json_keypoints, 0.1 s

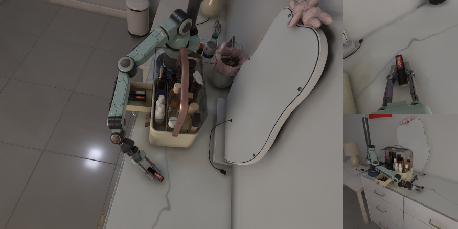R 407 -382 905, 84 26 -49, 29 -96 0, 19. Camera 532 -510 1707, -32 37 -87, 58 81 13
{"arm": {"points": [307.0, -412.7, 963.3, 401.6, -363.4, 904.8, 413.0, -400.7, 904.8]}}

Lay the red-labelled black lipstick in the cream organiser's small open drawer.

{"arm": {"points": [279.4, -429.4, 1006.9, 371.8, -379.1, 946.7, 383.3, -411.4, 947.0]}}
